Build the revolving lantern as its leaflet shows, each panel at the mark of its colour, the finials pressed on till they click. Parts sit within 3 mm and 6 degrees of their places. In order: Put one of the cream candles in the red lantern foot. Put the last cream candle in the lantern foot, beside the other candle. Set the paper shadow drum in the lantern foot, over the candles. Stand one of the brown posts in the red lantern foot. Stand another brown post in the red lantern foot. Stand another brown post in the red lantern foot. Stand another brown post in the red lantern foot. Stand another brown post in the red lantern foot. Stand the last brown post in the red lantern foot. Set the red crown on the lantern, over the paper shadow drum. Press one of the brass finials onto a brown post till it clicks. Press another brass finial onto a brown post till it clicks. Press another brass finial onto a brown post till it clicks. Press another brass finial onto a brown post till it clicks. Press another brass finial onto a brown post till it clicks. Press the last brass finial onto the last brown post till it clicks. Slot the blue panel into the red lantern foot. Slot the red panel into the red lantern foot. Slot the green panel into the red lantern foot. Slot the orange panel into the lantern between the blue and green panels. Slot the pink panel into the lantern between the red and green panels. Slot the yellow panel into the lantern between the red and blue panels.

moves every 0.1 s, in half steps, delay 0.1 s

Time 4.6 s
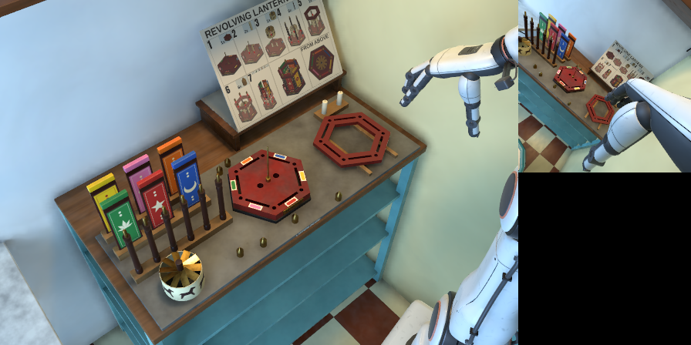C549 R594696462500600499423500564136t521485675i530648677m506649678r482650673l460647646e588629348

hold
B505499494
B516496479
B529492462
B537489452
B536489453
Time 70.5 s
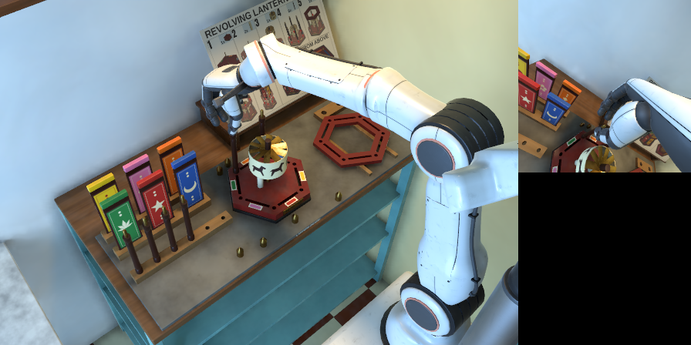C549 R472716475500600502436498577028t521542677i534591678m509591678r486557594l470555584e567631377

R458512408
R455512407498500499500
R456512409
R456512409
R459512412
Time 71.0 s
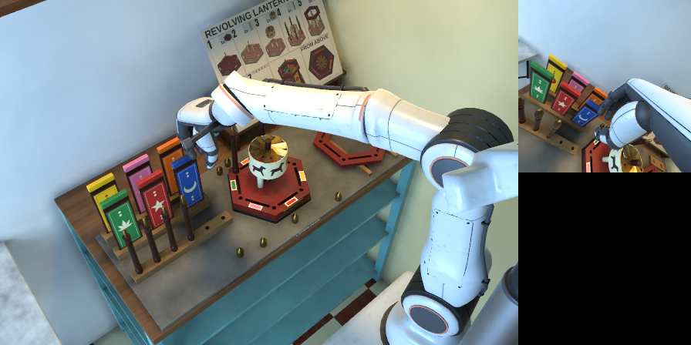C549 R460719450501600502436499577028t521542677i534591678m509591678r486557594l470555584e569630371

R464510421496498501500
R473508437
R482506460
R492502480
hold
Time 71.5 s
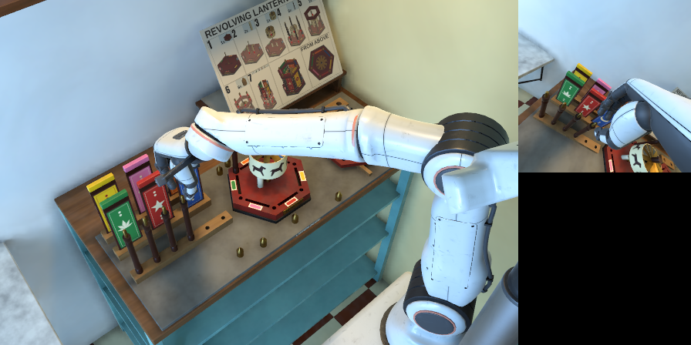C549 R451722432501600501436499577028t521542677i534591678m509591678r486557594l470555584e567630369

hold
hold
hold
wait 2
R502498501
hold
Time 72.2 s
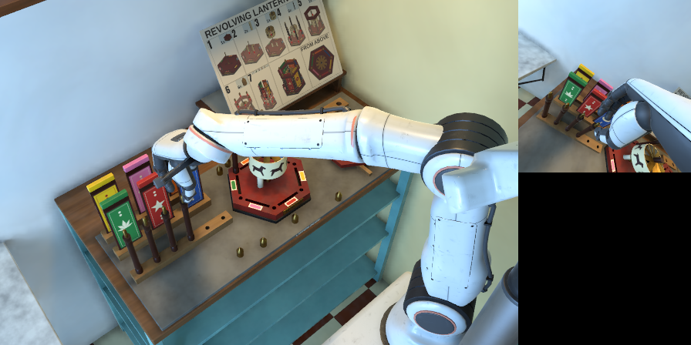C549 R451722431500600501436500577028t521542677i534591678m509591678r486557594l470555584e567630369

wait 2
R504516501499500498500
R504532501
R502542501
R502542501
R502538501
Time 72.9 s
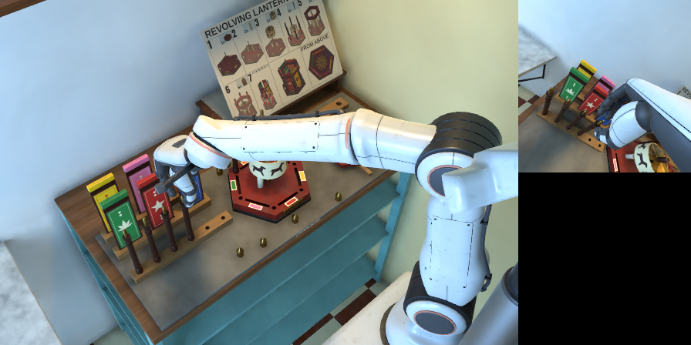C549 R451728431502600500436501577028t521542677i534591678m509591678r486557594l470555584e565631370

R502530501
R502514501
hold
hold
R504498499
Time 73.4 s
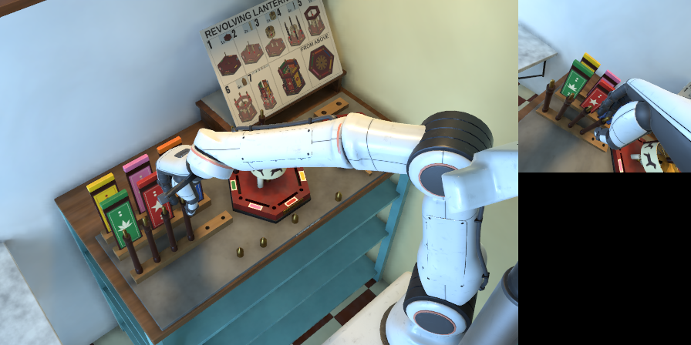C549 R451735431501600500436501577028t521542677i534591678m509591678r486557594l470555584e563631371

Rt500503500i500498500m500497500
Rt500505500i500495500m500495500
Rm500495500
Rt500504500i500495500m500495500
Rt500504500i500495500m500495500
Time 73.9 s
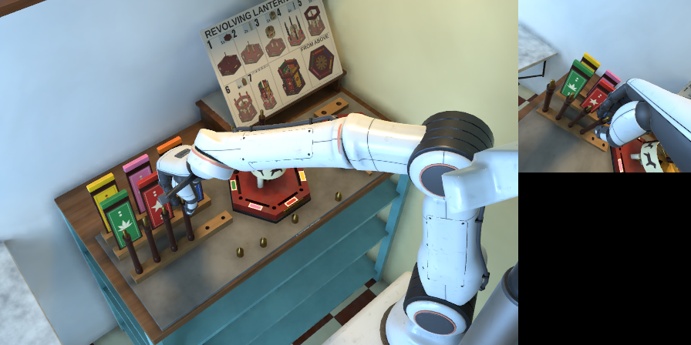C549 R451735431501600500436501577018t521547677i534586678m509586678r486557594l470555584e563631371

Rt500504500i500495500m500495500
Rt500504500i500495500m500495500
Rt500499500i500495500m500495500
Rt500504499i499498499m500498499
Rt501513496i498496498m500496497r500501497l500501498
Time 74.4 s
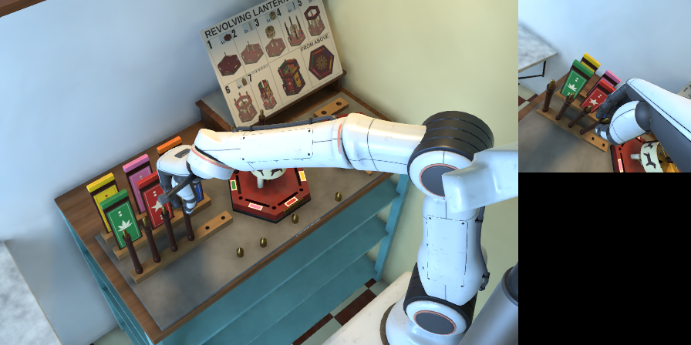C549 R451734431501600500436501577010t521549677i534580678m509580679r486557594l470555584e563631371

Rt502523493i498493497m500493496r500500496l501501496
Rt502523492i498490496m500491495r500500496
Ri498489496m499490495r500500496l501501496
Rr499500496l501501497
Rr499500496l501501497
